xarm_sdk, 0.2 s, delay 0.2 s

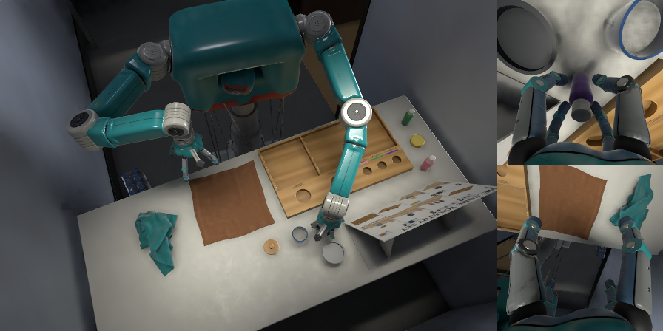R 371 -201 361, 1 1 -100, -43 -90 -1, 126, tips 0 -73 123, 72 0 123, 0 72 123, -72 0 123. L 585 199 59, 0 0 -100, 0 -100 0, 50, tips 0 32 123, 32 0 123, 0 -32 123, -32 0 123. Base. Camera 922 -73 1355, -44 3 -90, 19 98 -6
right.set_servo_cartesian([371.3, -200.8, 360.6, -179.5, -0.2, -25.2])
right.set_gripper_position(850)
right.move_thumb(0.0, -72.6, 123.2)
right.move_index(72.5, 0.0, 123.2)
right.move_middle(0.0, 72.5, 123.2)
right.move_ring(-72.5, 0.0, 123.2)
left.set_servo_cartesian([585.0, 198.5, 59.4, -179.8, -0.2, 0.0])
left.set_gripper_position(340)
left.move_thumb(0.0, 32.1, 123.1)
left.move_index(31.7, 0.0, 123.0)
left.move_middle(0.0, -31.7, 123.0)
left.move_ring(-31.7, 0.0, 123.0)
base.move(0.0, 0.0, 0.0)

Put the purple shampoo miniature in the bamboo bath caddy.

right.set_servo_cartesian([371.3, -200.9, 360.5, -179.5, -0.1, -25.2])
right.move_thumb(0.0, -72.5, 123.2)
right.move_index(72.3, 0.0, 123.3)
right.move_middle(0.0, 72.3, 123.3)
right.move_ring(-72.3, 0.0, 123.3)
left.set_servo_cartesian([585.1, 198.3, 59.6, -179.8, -0.2, 0.0])
left.set_gripper_position(274)
left.move_thumb(0.0, 27.1, 123.1)
left.move_index(26.7, 0.0, 123.0)
left.move_middle(0.0, -26.7, 123.0)
left.move_ring(-26.7, 0.0, 123.0)
